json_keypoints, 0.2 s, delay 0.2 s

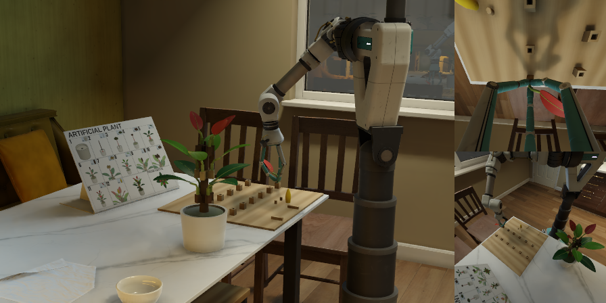R 153 -651 48, -16 -9 -98, 43 -90 2, 5, tips 0 -8 199, 6 3 199, -10 6 199. Base. Camera 656 1736 698, -13 -97 -22, -99 13 1
{"arm": {"points": [171.3, -639.9, 165.9, 147.3, -640.2, 47.7, 157.9, -662.4, 48.2], "thumb": [0.0, -8.0, 199.2], "index": [5.9, 3.5, 198.7], "middle": [-9.7, 5.6, 199.3]}, "base": [0.0, 0.0, 0.000]}

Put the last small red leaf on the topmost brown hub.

{"arm": {"points": [171.8, -640.0, 177.9, 148.8, -642.3, 59.7, 157.4, -660.4, 60.1], "thumb": [0.0, -3.7, 198.1], "index": [0.9, 0.5, 196.7], "middle": [-2.7, 1.6, 196.3]}, "base": [0.0, 0.1, 0.000]}
